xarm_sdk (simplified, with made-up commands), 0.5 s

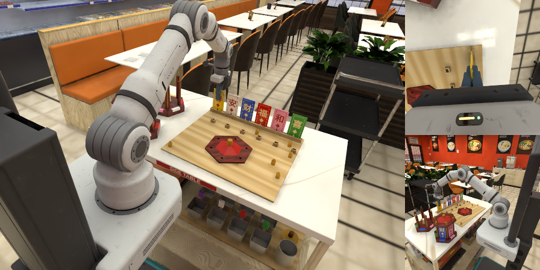R 738 49 996, 1 0 -100, 100 -7 1, 2. Base. Camera -255 -366 1528, 73 36 -58, 48 -88 6
arm.set_servo_cartesian([737.5, 48.7, 995.5, 179.6, 0.0, 86.3])
arm.set_gripper_position(16)
base.move(0.0, 0.0, 0.0)

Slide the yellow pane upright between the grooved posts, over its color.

arm.set_servo_cartesian([737.0, 54.9, 1033.3, 179.8, 0.0, 82.0])
arm.set_gripper_position(4)
base.move(-0.1, 0.0, 0.0)
